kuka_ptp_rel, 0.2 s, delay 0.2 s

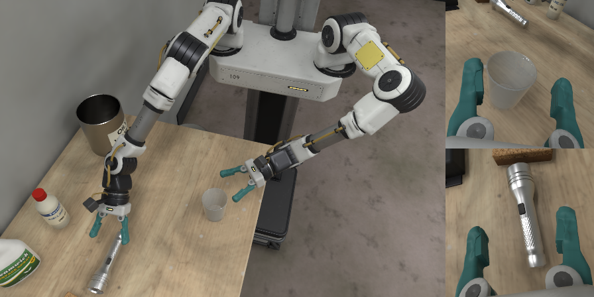R joints 1 76 -25 64 -65 -25 -105, 695 -304 95, 74 4 -67, 5 -100 0, 72. L joints 32 79 41 115 127 42 -31, 477 -41 119, 60 -76 -26, -79 -62 0, 72. Torso joints 813. Camera 974 65 919, -60 -16 -78, -27 96 1

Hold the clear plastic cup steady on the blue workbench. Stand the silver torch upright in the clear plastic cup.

R: PTP_REL {A1 0.49, A2 3.36, A3 0.15, A4 -1.77, A5 4.02, A6 -0.31, A7 -3.54}
R: GRIP(60.0)
L: PTP_REL {A1 -1.68, A2 6.37, A3 -1.77, A4 -6.69, A5 -4.10, A6 0.20, A7 1.38}
